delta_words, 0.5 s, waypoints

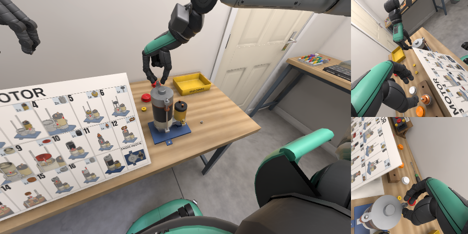R -45 202 341, 0 100 0, -95 0 33, 15, tips 15 32 124, 24 62 125, 6 62 125, -10 40 66, -21 39 60. L -320 95 255, -1 100 0, -92 0 -40, 36, tips 15 -21 124, 24 -73 125, 6 -72 125, -10 -40 66, -22 -39 59. Base. Camera 422, 4 74 67, 100 -5 0

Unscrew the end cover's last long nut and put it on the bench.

R left 1 down 1 near 2 cw 57 open 1t500500500i500500500r500500500l501500500 L right 0 open 1t500501500i500500500m500500500r500500500l500500501 B500500500
